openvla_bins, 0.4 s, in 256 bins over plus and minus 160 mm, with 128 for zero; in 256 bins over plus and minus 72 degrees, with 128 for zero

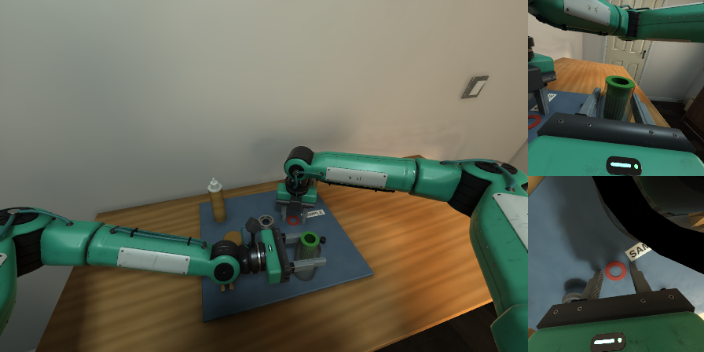R 95 134 680, 0 80 59, 99 10 -14, 51. L 118 170 498, 99 -8 14, 17 59 -79, 57. Camera 534, 0 -80 -60

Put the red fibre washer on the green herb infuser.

128 124 125 128 128 128 77 128 128 128 128 128 128 113
